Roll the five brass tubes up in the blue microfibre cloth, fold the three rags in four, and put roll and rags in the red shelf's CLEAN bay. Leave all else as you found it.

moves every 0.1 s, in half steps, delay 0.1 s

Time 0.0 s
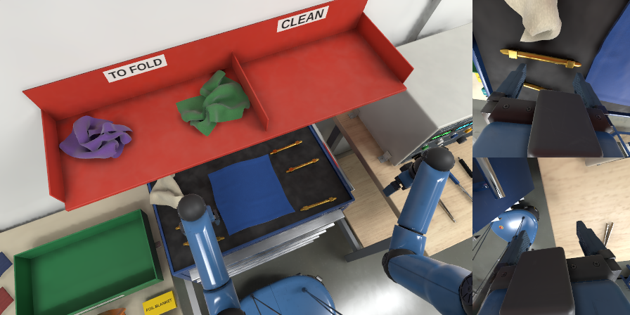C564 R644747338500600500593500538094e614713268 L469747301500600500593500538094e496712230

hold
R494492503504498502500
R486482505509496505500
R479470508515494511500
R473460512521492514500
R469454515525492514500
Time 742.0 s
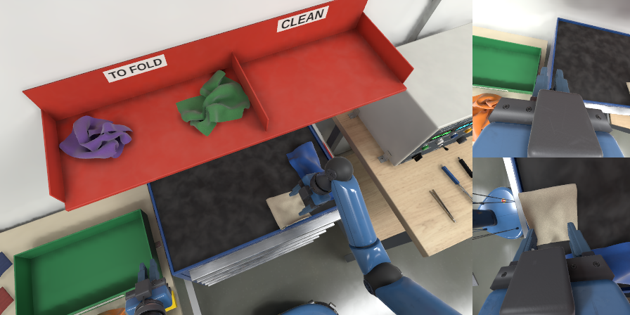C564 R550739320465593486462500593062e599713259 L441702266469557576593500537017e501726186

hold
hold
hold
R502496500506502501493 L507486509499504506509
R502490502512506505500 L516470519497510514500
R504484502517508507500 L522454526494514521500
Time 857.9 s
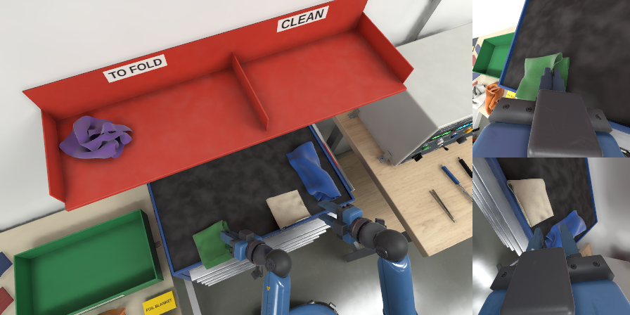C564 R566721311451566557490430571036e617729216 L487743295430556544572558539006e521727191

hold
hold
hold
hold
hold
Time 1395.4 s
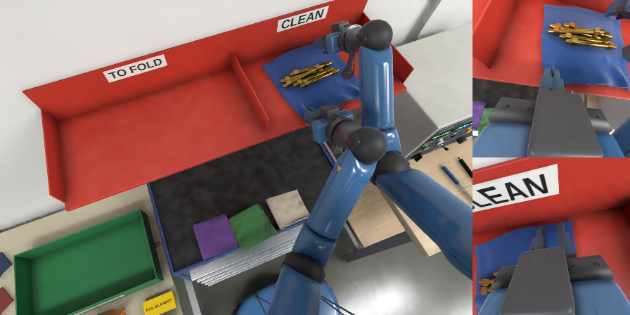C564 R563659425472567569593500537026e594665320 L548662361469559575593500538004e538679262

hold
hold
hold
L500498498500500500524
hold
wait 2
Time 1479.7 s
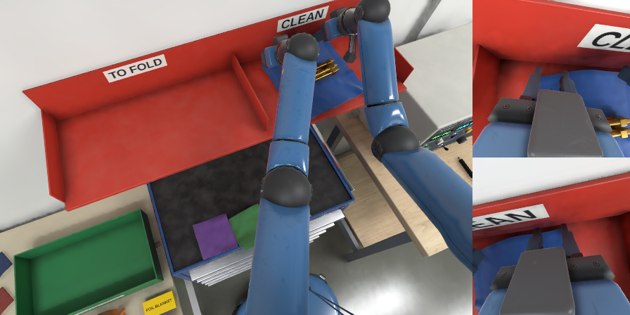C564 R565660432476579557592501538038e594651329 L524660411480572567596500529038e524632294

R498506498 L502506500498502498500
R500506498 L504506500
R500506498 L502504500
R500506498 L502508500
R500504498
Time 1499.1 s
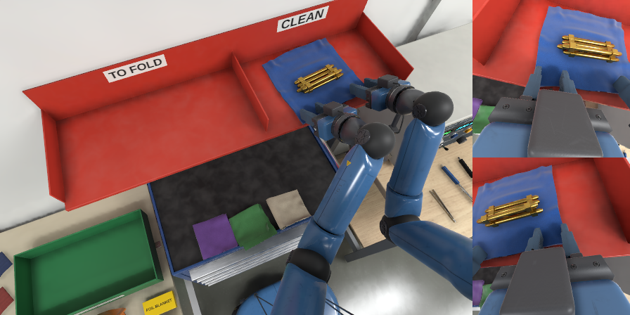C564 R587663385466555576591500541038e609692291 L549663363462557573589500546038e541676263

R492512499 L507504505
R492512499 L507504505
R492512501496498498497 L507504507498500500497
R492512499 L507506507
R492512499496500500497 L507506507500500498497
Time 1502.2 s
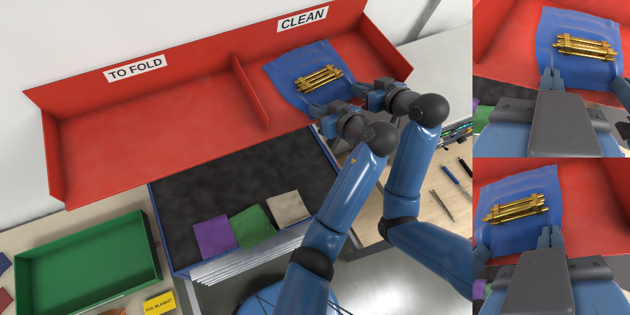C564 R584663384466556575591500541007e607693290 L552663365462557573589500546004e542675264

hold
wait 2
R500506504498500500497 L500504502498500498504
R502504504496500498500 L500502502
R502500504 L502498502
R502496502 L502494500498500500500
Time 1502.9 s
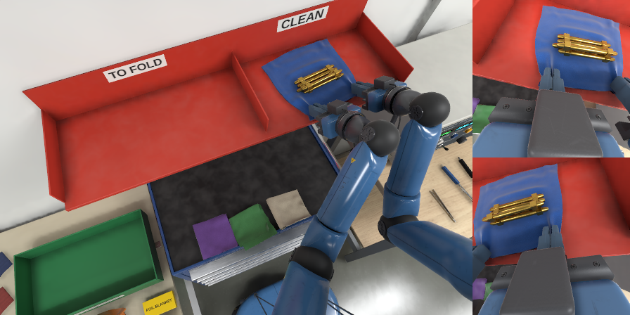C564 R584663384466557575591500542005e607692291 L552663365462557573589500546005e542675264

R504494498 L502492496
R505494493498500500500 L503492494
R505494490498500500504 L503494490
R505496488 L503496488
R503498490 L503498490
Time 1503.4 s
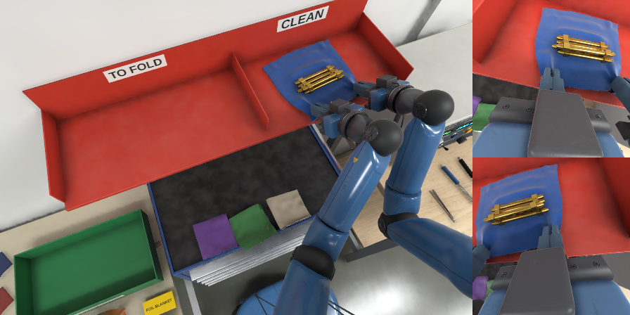C564 R585662382466558574591501542005e608692292 L553661363463558573589500546004e543674264

R503498494 L503498494
hold
hold
hold
hold
R498494500500500498500 L498494500498500500500
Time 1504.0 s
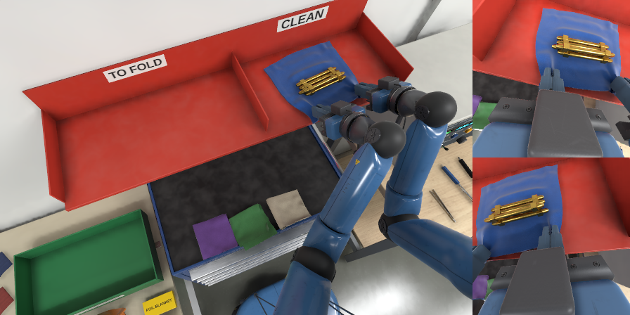C564 R585661381466558574591501542005e608692291 L553661362463558573589500546004e544675264

R498488502 L496488502498500498500
R497482506498500498500 L495484507496502498500
R497480508496502498500 L495482510496502498500
R497480510496502496500 L493480513494502497500
R495482512496500496500 L493482513494500497500
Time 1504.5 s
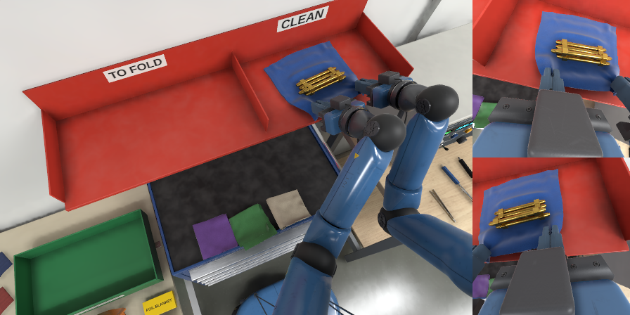C564 R585658382467560573591500541005e607689296 L552658364464560571589500545004e544672266

R493482515496500498500 L493482513494500497500
R495482512496500498500 L495482512492500497500
R495482512494500497500 L495482514492500497500
R495482514494500497500 L493484515492500497500
R493484517496500496500 L491486517491500495500
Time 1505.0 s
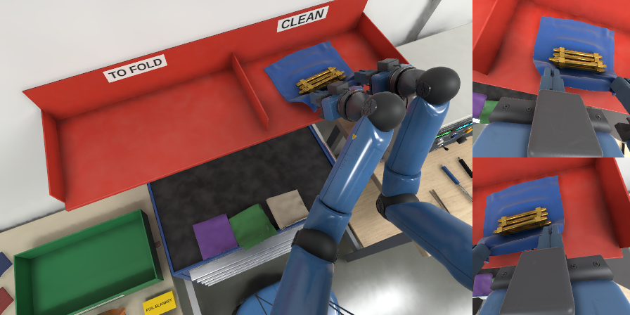C564 R583653386469564570591500541005e605684304 L551653368466566567589500545004e543665273

R491486517494500497500 L491486517491500495500
R492488519494500499500 L491488517492500497500
R494490519494500499500 L492490519492500497500
R493490517494500497500 L492490519491500495500
R492490519494500497500 L492490519491500495500
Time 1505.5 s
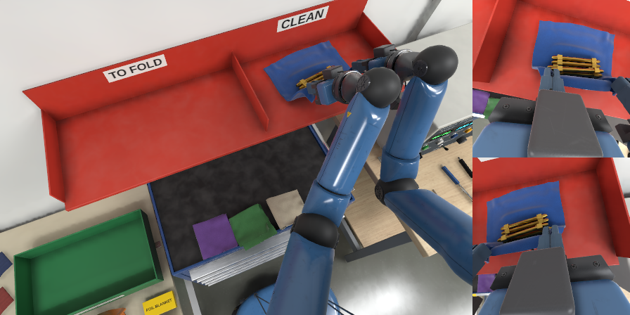C564 R581650391470569566591500541005e603677311 L548650373469573561589500545004e542656279

R492492519494500497500 L492494519490500495500
R492494519494500497500 L492496519490500495500
R492498521492500497500 L492496519490500495500
R492500521491500495500 L492498519490500495500
R493498517494500497500 L493498515491500495500
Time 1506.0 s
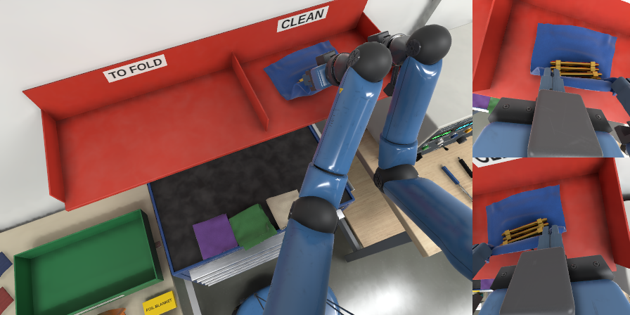C564 R579648397472575560591500542005e601670317 L546648379473580554589500545004e540646285

R497498510496500498500 L493498511494500497500
R498498504498500498500
hold
hold
hold
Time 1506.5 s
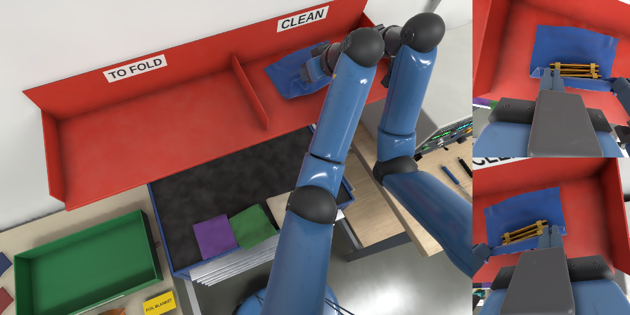C564 R578648400474578557591499542005e600667320 L545648382475583550589500545004e538641288

hold
L500500500
hold
hold
hold
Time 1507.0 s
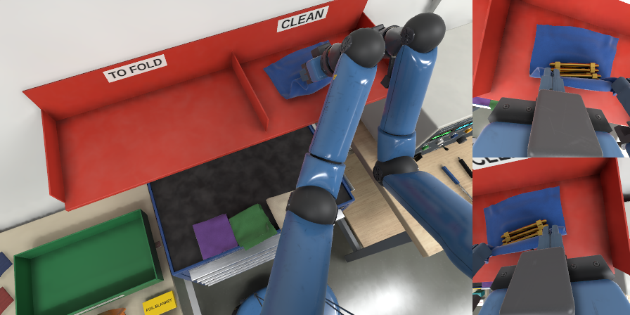C564 R578648400474578557591499542005e600667320 L545648382475583550589500545004e538641288

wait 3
R498500502 L498500502
R499500506498500500500 L497500506498500500500
R497500510496500498500 L495500510498502498500
R495500512496502498500 L495500512498502498500
R495500512496502498500 L495502512496500498500
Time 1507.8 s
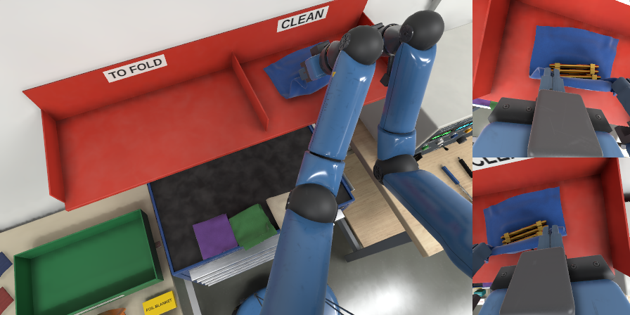C564 R577648401474579556591500542005e599666321 L544648383476584549590500545004e538640288

R495500512496500498500 L493500513496500498500
R495500512496500498500 L493500513496500498500
R497502510 L495502512496500498500
R497502510498500498500 L495500514498500498500
R495502512496500498500 L495502512498500498500
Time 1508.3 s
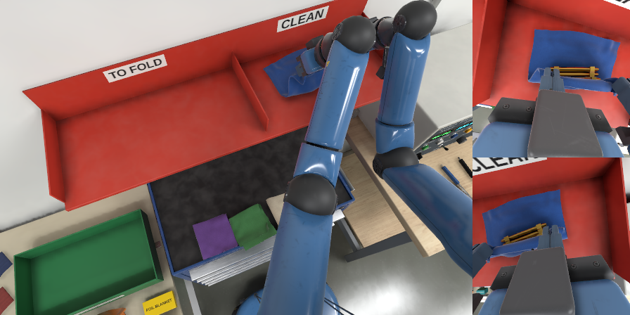C564 R576649405476581553591500541005e598662323 L543649387477586546590500544004e536633291

R495502512496500498500 L495502512496500498500
R495502512496500498500 L493502513496500496500
R495502510498500498500 L495500510
R497500506498500498500 L497502506498500500500
L498500502498500500500
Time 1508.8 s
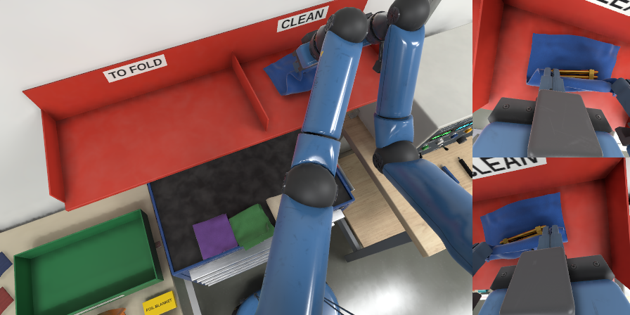C564 R574650408477584550591500541005e597659325 L542650391479588543590500545004e534626293

R500498500
hold
hold
hold
hold
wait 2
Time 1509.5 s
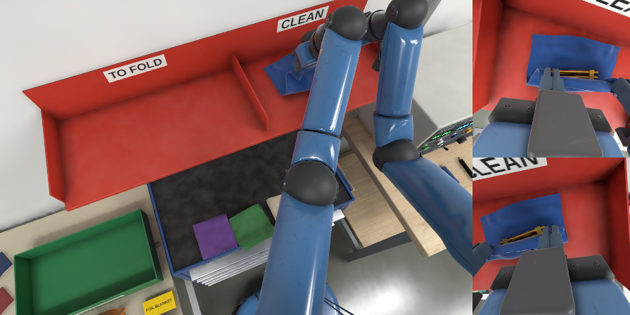C564 R574650409478584549591500541005e597658325 L541650391479588542590500545004e534624293

hold
R500500500 L498500500
R498502504 L496500504
R497502506498500498500 L497500506
R497502508 L497502508502500502500
R497504510498500498500 L495504509
R497504510 L497504508
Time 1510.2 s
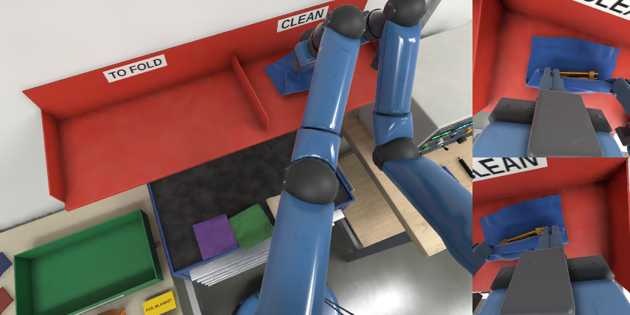C564 R573650410478585548591500541005e596657326 L541650392479588543590500545004e534623293

R497502508498500498500 L497502508
R497504508 L497502508502500500500
R497504508498500498500 L495504507
R497504506496500498500 L495506507502500502500
R497504508 L497504508
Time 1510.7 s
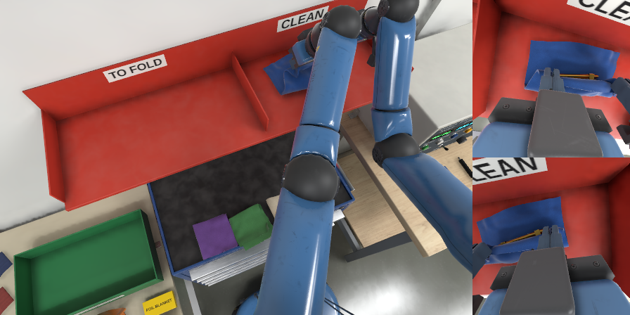C564 R572652413479586546591500541005e595655327 L540652395479587544590500544004e533620294

R497506508498500500500 L497506508502500502500
R497508506498500498500 L497504506
R499508506498500498500 L498506504502500502500
R498506504 L498504502
R500504502498500500500 L500506500502500500500
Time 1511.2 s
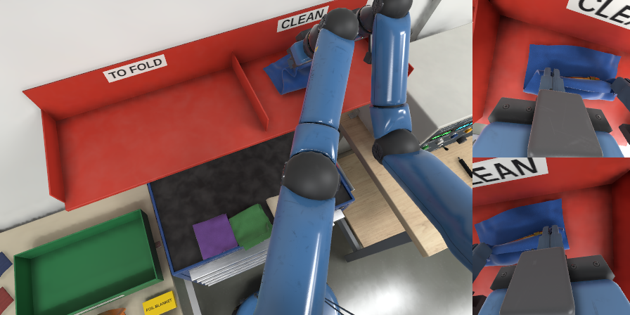C564 R571654415480588544591500542005e595652328 L539653397477586545590500545004e533618294

R500502502 L500502500
hold
hold
hold
hold
hold
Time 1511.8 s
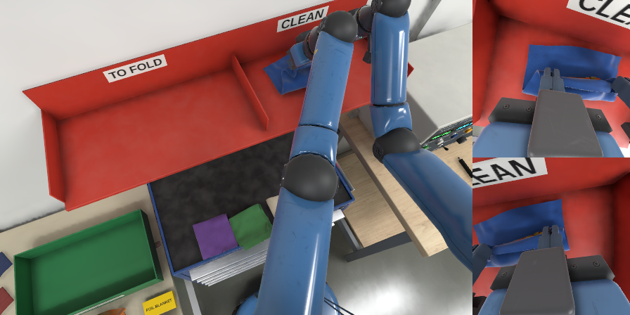C564 R571655415480588543591500542005e595652328 L539654397477586546590500545004e533619294

hold
hold
hold
R500498498500500498525 L500500500500500500526
hold
hold
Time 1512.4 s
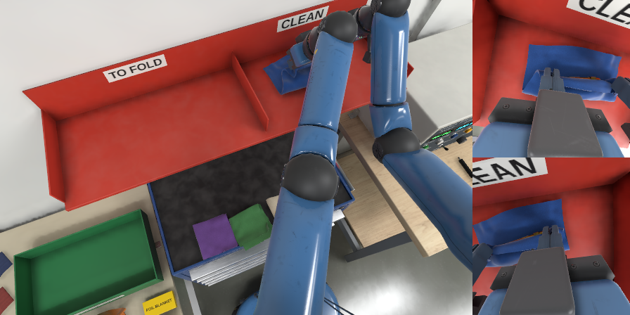C564 R571654415481588543591500542005e595652328 L539654397477586546590500545004e533619294

hold
hold
R500500500
hold
L500498498
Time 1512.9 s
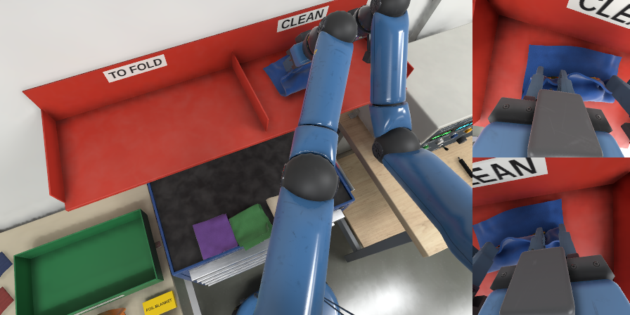C564 R571655415481588543591500542030e595652328 L539654397477586546590500545030e533619294

hold
hold
hold
hold
hold
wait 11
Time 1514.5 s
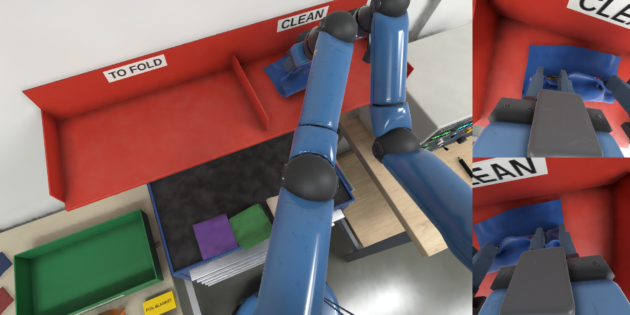C564 R571655415481588543591500542030e595652328 L539654397477586546590500545030e533620294

hold
hold
hold
hold
hold
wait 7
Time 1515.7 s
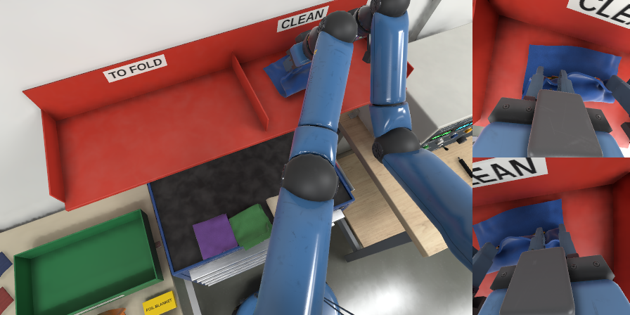C564 R571655415481588543591500542030e595652328 L539654397477586546590500545030e533620294

hold
hold
hold
hold
hold
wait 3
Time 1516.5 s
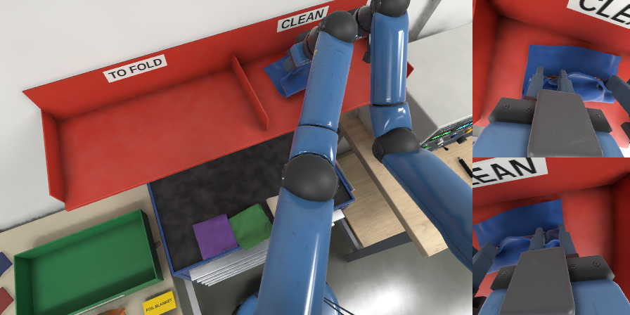C564 R571655415481588543591500542030e595652328 L539654397477586546590500545030e533620294

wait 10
R500496502502502502500 L498496502502502502500
R499492506504502502500 L494492505504504504500
R499486510504502502500 L493486507506504503500
R497484512504502504500 L491484507506506503500
R497482512506502503500 L489482507508506503500
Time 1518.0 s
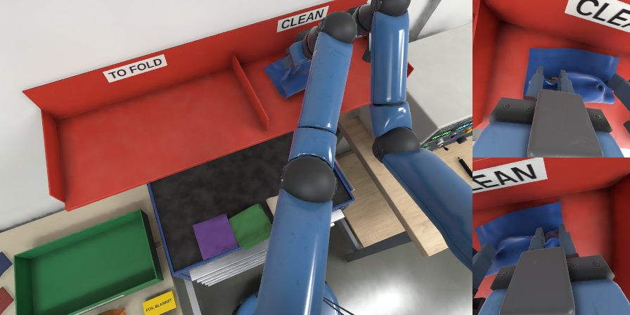C564 R571653417480587545591500540030e594651329 L538653398477584549591500543030e533622294

R497482510506502501500 L489482507508506503500
R497480510504502502500 L488482505508506503500
R499482510504502502500 L488482503508506503500
R499484508504502502500 L492486503506506503500
R498488504 L494488503504504504500
